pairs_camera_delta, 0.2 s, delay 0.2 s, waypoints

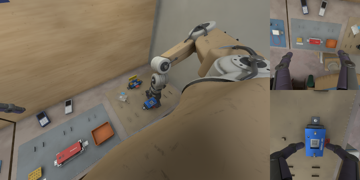R 119 84 641, -2 59 81, 55 68 -48, 56, tips 0 -36 135, 0 37 137. L -376 94 217, 0 58 81, 74 -54 39, 126, tips 0 75 146, 0 -74 147. Base. Head -42 54. Camera 605, 0 -58 -82

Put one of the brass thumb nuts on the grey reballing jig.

R: position x=-1 y=-11 z=-16 rotation rx=+0.5 ry=-0.4 rz=+0.2 grip=-1 thumb thumb_x=+0 thumb_y=-1 thumb_z=+0 index index_x=+0 index_y=+0 index_z=+0 | L: position x=+0 y=+0 z=+0 rotation rx=+0.1 ry=+0.1 rz=+0.0 | base forward=+0 left=+0 turn_left=+0.1 | head pan=+0.1 tilt=+0.0
